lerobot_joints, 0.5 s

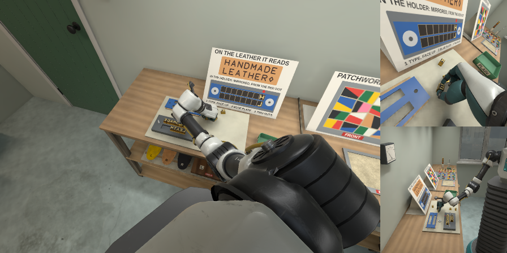R joints 20 14 64 -24 -93 120, 429 -471 36, 16 -10 -98, -53 -85 0, 9, tips 15 30 124, 15 64 125, 7 43 74, -10 40 66, -21 39 60. Torso joints 447. Base. Head -38 55. Camera 49 -49 739, 45 -36 -82, -62 -78 0
{"j1.pos": 19.6, "j2.pos": 14.4, "j3.pos": 64.0, "j4.pos": -23.9, "j5.pos": -92.8, "j6.pos": 120.3, "grip.pos": 9, "thumb_x.pos": 15.2, "thumb_y.pos": 29.7, "thumb_z.pos": 124.2, "index_x.pos": 15.3, "index_y.pos": 64.1, "index_z.pos": 125.2, "middle_x.pos": 6.7, "middle_y.pos": 43.0, "middle_z.pos": 73.5, "ring_x.pos": -9.9, "ring_y.pos": 40.3, "ring_z.pos": 66.2, "little_x.pos": -21.4, "little_y.pos": 39.2, "little_z.pos": 59.7, "t1.pos": 447.4, "forward.pos": 0.0, "left.pos": 0.0, "turn_left.pos": 0.0, "pan.pos": -38.5, "tilt.pos": 54.8}

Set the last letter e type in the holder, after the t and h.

{"j1.pos": 19.7, "j2.pos": 14.4, "j3.pos": 63.5, "j4.pos": -24.0, "j5.pos": -92.4, "j6.pos": 120.5, "grip.pos": 0, "thumb_x.pos": 16.1, "thumb_y.pos": 45.9, "thumb_z.pos": 119.4, "index_x.pos": 17.3, "index_y.pos": 47.1, "index_z.pos": 120.5, "middle_x.pos": 6.7, "middle_y.pos": 43.0, "middle_z.pos": 70.6, "ring_x.pos": -9.9, "ring_y.pos": 40.3, "ring_z.pos": 63.2, "little_x.pos": -21.4, "little_y.pos": 39.2, "little_z.pos": 57.7, "t1.pos": 447.4, "forward.pos": 0.1, "left.pos": 0.1, "turn_left.pos": 0.0, "pan.pos": -38.5, "tilt.pos": 54.8}
